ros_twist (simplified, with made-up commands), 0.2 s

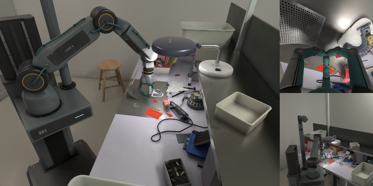R 215 532 22, 11 -11 -99, 80 59 2, 5, tips 0 -11 132, 9 5 132, -10 5 132. Camera 903 -74 664, -65 52 -56, 62 78 0

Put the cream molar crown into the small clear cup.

twist: {linear: {x: 0.074, y: -0.079, z: 0.033}, angular: {x: 0.52, y: 0.28, z: -0.01}}
gripper: {position: 0.000}
thumb: {thumb_x: 0.000, thumb_y: 0.000, thumb_z: 0.000}
index: {index_x: 0.000, index_y: 0.000, index_z: 0.000}
middle: {middle_x: 0.000, middle_y: 0.000, middle_z: 0.000}
